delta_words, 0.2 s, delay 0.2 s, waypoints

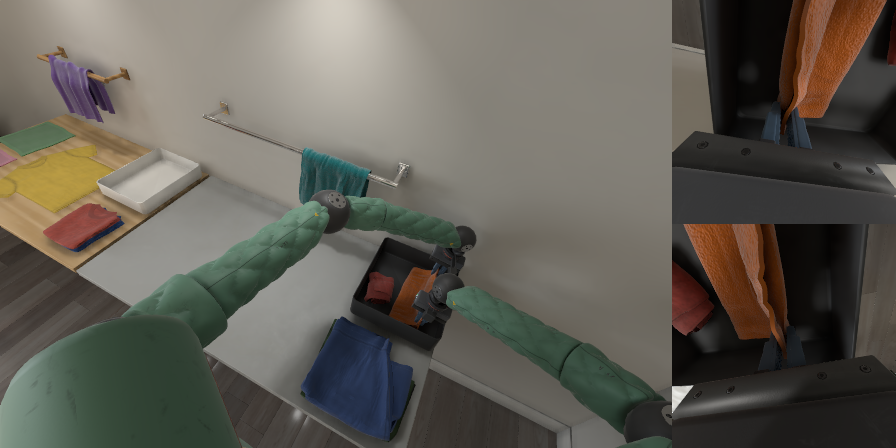R 367 943 520, -11 99 5, 88 12 -45, 9. L 469 943 721, -10 99 4, -89 -11 45, 11. Base. Camera 1011, 6 70 71, 100 -9 0

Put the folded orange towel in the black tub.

R right 10 down 16 near 5 tipnear 2 tipright 3 close 3 L right 11 down 17 near 6 tipnear 1 tipright 3 close 3 B500500500
